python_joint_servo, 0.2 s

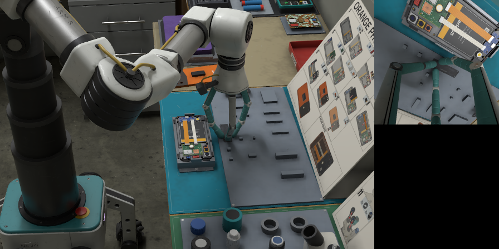R joints 54 47 -79 114 61 -86 -27, 490 -178 12, 0 0 -100, -5 100 0, 10, tips 0 -7 197, 13 4 199, -13 5 199. Torso joints 392. Base. Camera 343 -1325 958, 3 78 -62, 100 -5 0
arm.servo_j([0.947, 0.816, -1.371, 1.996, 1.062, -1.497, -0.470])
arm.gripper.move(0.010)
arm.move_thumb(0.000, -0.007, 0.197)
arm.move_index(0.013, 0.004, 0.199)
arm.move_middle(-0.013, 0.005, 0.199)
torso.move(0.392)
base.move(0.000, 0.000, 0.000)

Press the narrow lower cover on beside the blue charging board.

arm.servo_j([0.961, 0.825, -1.359, 2.024, 1.080, -1.520, -0.458])
arm.gripper.move(0.000)
arm.move_thumb(0.000, -0.007, 0.198)
arm.move_index(0.005, 0.003, 0.197)
arm.move_middle(-0.006, 0.003, 0.197)
